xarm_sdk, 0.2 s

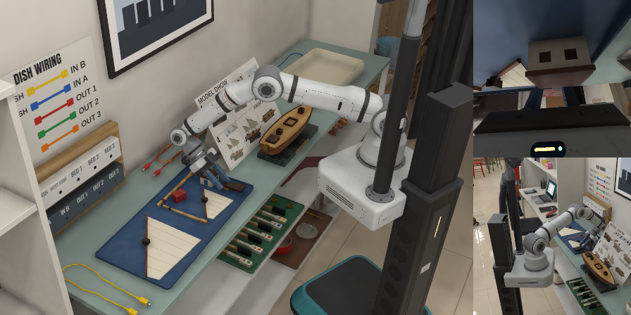R 379 433 32, -67 -32 -67, 42 -91 1, 35. Base. Camera -883 1251 1224, 67 -46 -58, -57 -82 0
arm.set_servo_cartesian([378.7, 432.8, 31.6, 179.3, 48.1, 24.4])
arm.set_gripper_position(268)
base.move(0.0, 0.0, 0.0)

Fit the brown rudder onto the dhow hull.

arm.set_servo_cartesian([375.7, 431.9, 60.3, 174.4, 47.8, 18.0])
arm.set_gripper_position(188)
base.move(-0.2, 0.0, 0.0)
